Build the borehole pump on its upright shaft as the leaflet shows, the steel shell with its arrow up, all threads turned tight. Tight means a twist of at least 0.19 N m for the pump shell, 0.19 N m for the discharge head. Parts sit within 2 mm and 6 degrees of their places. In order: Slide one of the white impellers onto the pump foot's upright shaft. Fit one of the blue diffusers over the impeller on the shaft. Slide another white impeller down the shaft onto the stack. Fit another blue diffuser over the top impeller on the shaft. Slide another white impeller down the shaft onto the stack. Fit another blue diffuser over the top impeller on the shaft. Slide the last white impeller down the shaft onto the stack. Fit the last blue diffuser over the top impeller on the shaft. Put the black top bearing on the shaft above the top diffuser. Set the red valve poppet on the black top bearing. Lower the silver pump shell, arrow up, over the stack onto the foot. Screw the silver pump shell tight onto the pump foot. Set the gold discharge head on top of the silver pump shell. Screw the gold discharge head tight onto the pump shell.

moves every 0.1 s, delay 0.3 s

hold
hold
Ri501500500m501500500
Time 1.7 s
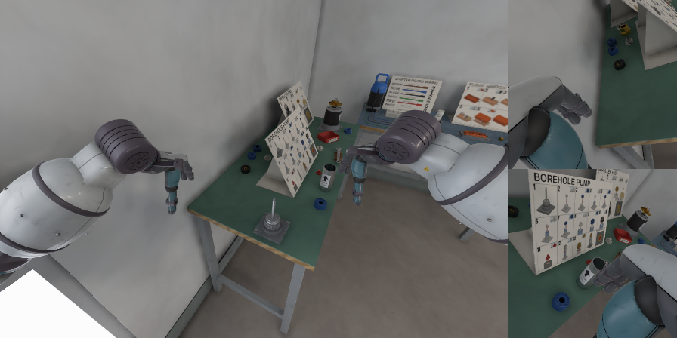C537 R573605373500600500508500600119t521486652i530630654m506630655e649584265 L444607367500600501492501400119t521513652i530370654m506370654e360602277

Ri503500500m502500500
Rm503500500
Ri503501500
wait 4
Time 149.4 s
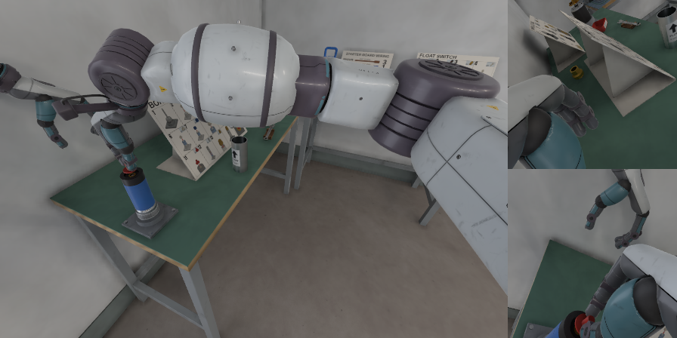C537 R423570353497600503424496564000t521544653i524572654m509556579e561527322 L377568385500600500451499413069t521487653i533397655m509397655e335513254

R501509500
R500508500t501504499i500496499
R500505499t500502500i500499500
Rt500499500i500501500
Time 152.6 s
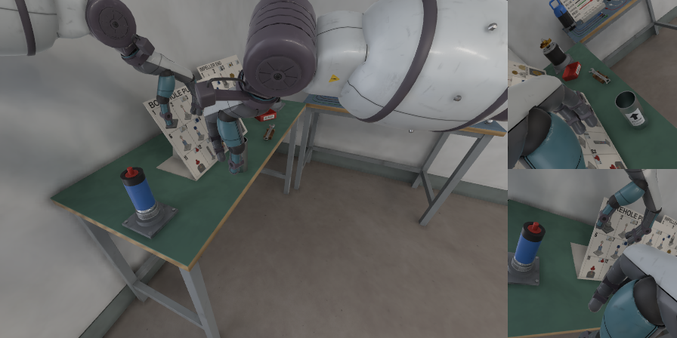C537 R488562341498600502446497584016t521533653i523584655m509554593e618523301 L455556392500600500446500416078t521491653i533393655m510393655e366484284

R554507496499507499500 L543524530501501500500e525541541
R554508497499507499500 L534533532501501500500e524543538
R554509498499507499500 L526541531e521544533
R549508499499506500500 L515543524501501499500e513541524
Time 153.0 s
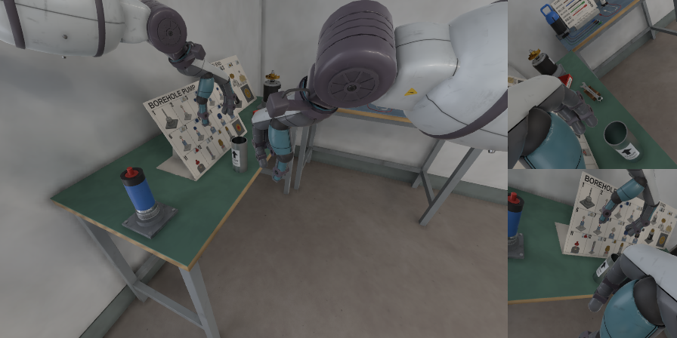C537 R510564339499600501454498589016t521533653i523584655m509554593e636526287 L476561401500600500445500417078t521491653i533393655m510393655e381486299

R539507500499505500500 L506538513e506529514
R524505500 L500526505e501516506
R510502499 L498512501
hold
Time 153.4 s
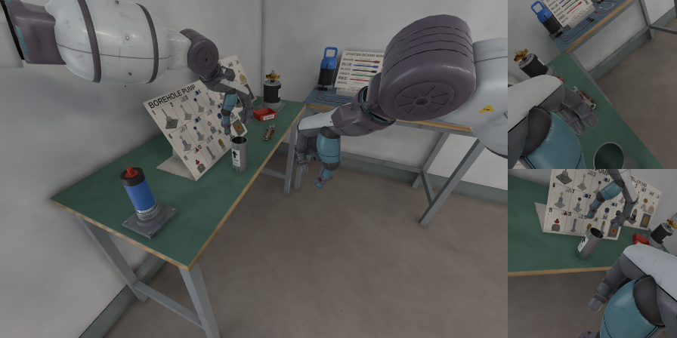C537 R532568337499600501462499593016t521533653i523584655m509554593e650529270 L488575412500600500444500417078t521491653i533393655m510393655e390503313

hold
hold
L501507501
L501513501500500501500
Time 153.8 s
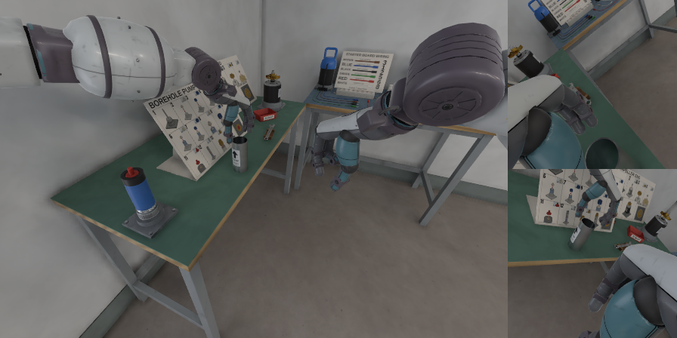C537 R538569338499600500464500593016t521533653i523584655m509554593e654531264 L489582414501600501443501418078t521491653i533393655m510393655e391507314

L500519501
L500518500t500498500i500501500m500502500
L499519500t500494500i500505500m500505500
L500516500t500491500i500508500m500509500
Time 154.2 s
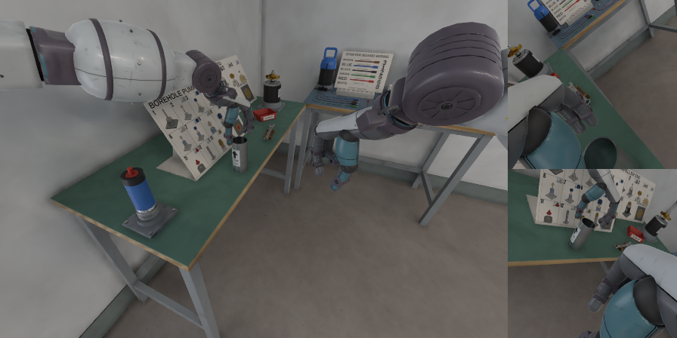C537 R538569338499600500464500593016t521533653i523584655m509554593e653530265 L489585414501600501443501418078t521491653i533393655m510393655e391508315

L500510500t500489500i500510500m500511500
Lt500489500i500511500m500511500
Lt500491500i500505500m500506500
R500500500 Lt500503500i500505500m500505500
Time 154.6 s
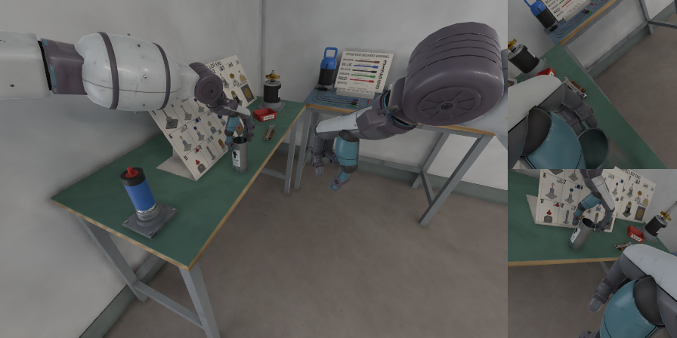C537 R538569338499600500464500593016t521533653i523584655m509554593e653530265 L489592414500600501443501418068t521486653i533398655m509398655e392511316

Lt500497500m499503499
Lt501486498i499508499m499508498
Lt502474495i499511498m499511496
R500500500 L499492499t502473494i499512497m500512496
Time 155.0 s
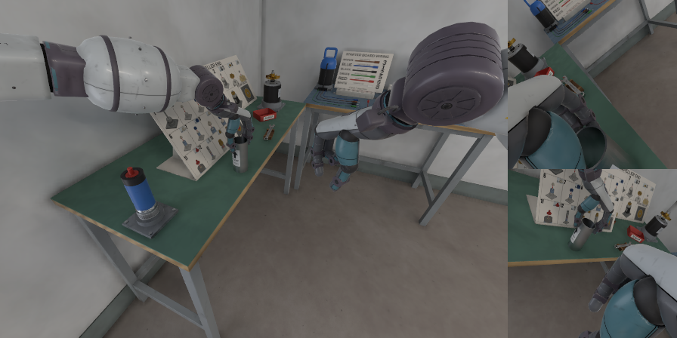C537 R538569338499600500464500593016t521533653i523584655m509554593e653530265 L489593414500600501443501418053t521480654i534406655m509407655e392511316

L498477498500497500500t502472494i499515497m500514496
L493462493500493500500t501474494
L485452484500489500500t501475495i499514497m500513496
L476453476500487500500t501476496i498513498m500513497e476470475
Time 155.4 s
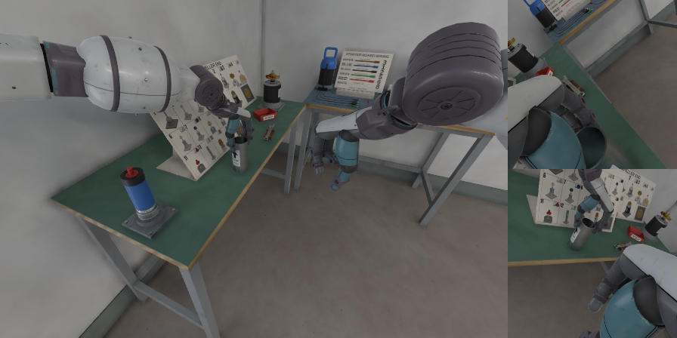C537 R538569338499600500464500593016t521533653i523584655m509554593e653530264 L489592414500600501443501418050t522478653i534407655m509409654e392511316

L471456472500486500500t501477496m500512497
L468462469500486500500t502478496i498512498m499511497
L467464468500486500500t502480496i499511498
L466467467499486500500t501481497i499510498m500509497
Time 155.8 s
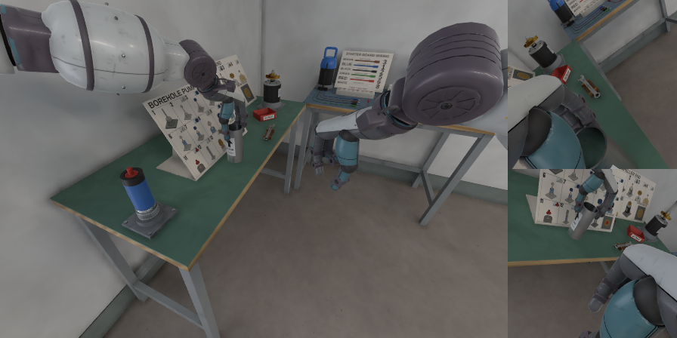C537 R538569338499600500464500593016t521533653i523584655m509554593e653530264 L483576408500600501455501411050t521479653i534408655m509409654e386500309

L466467466499486501500t501482497i499509498
L465469466499486501500m500509498e473488467
L465470465499486501500t501483497
L464472465499486500500t501482497
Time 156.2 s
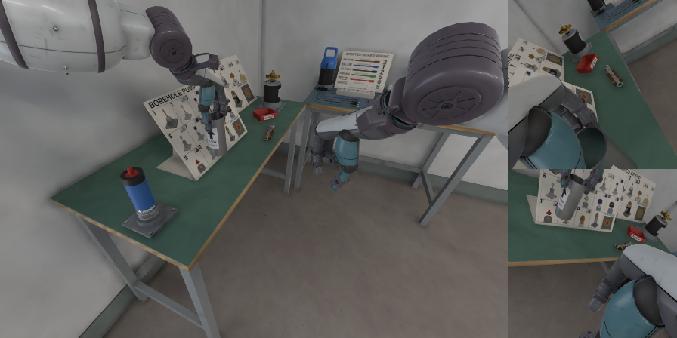C537 R538569338499600500464500593016t521533653i523584655m509554593e653530264 L470562396501600502473502404050t521479653i534408655m509409655e374491296

L464472464499486501500
L463474464499486501500
L463475463499486501500
L462477463499486501500e475505466
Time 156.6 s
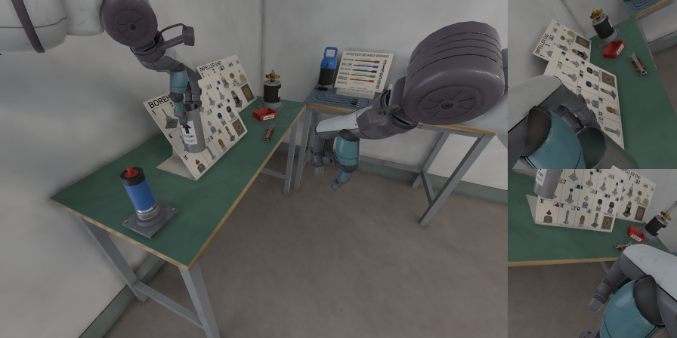C537 R538569338499600500464500593016t521533653i523584655m509554593e653530264 L455551382501600502493502400050t521479653i534408654m509409655e363486282

L461480462499486501500
L462486463498486501500
L464494464498487501500
L472505472498489501500
